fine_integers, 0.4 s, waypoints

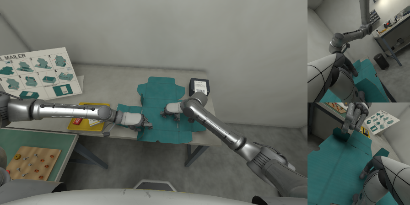R 529 -70 6, 0 1 -100, 27 96 1, 26, tips 15 21 122, 17 80 123, 7 47 80, -11 43 71. L 428 67 55, 2 -45 -89, -5 89 -45, 26, tips 15 -22 122, 17 -80 124, 7 -47 80, -11 -44 71. Base. Head 3 53. Camera 126 4 709, 60 3 -80, 6 -100 0
52904,-6994,636,-4345,-31104,-148,2609,1490,2131,12193,1664,8026,12314,686,4695,8017,-1069,4340,7142,42769,6710,5457,-774,30458,-7256,2593,1494,-2155,12198,1673,-8020,12353,656,-4716,7984,-1083,-4371,7133,0,0,0,578,9307

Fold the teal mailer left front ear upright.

52875,-7042,-77,-4359,-31063,2,3152,1491,2055,12230,1464,8881,12554,670,4623,8037,-1070,4341,7087,42848,4764,2433,-798,30443,-7264,2554,1475,-2242,12207,1682,-8036,12347,731,-4716,7998,-1079,-4311,7070,11,2,1,598,9306
